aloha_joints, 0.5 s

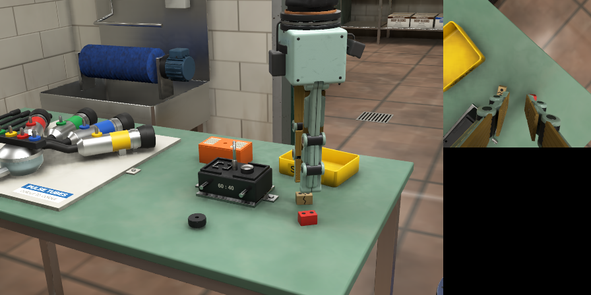R joints 29 48 93 0 39 28, 769 -410 73, 0 0 -100, 84 55 0, 33. Torso joints 163. Camera 1541 -139 424, -82 -46 -35, -47 88 -4
[0.507, 0.833, 1.620, 0.001, 0.688, 0.484, 0.19, 0.163]

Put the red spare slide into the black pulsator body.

[0.470, 0.849, 1.551, -0.002, 0.744, 0.461, 0.45, 0.163]
